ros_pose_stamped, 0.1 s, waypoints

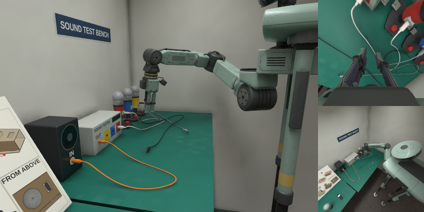R 696 42 913, 15 -3 -99, 82 -55 14, 25. Base. Camera 169 897 1145, 47 -86 -22, -88 -48 -1
pose: {position: {x: 0.6964, y: 0.0420, z: 0.9130}, orientation: {x: 0.880, y: 0.470, z: 0.058, w: 0.049}}
gripper: {position: 0.0245}
base: {forward: 0.0000, left: 0.0000, turn_left: 0.000}

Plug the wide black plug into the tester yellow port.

pose: {position: {x: 0.6441, y: 0.1142, z: 0.8980}, orientation: {x: 0.800, y: 0.592, z: 0.077, w: 0.060}}
base: {forward: -0.0001, left: 0.0000, turn_left: 0.000}
